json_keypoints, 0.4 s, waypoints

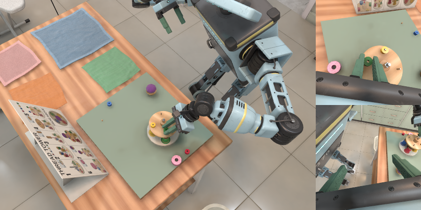R 326 -61 275, -21 74 -64, 83 48 28, 110. L 562 328 142, 65 -16 -75, -23 -97 0, 20. Base. Camera 816 772 1202, -22 -46 -86, -90 43 0
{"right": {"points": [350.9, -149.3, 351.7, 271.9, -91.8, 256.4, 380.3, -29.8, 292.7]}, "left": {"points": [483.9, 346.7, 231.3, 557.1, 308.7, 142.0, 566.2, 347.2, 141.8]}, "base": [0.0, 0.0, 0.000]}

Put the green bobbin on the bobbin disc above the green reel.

{"left": {"points": [483.9, 346.7, 223.1, 558.3, 313.5, 133.7, 565.1, 342.4, 133.6]}}
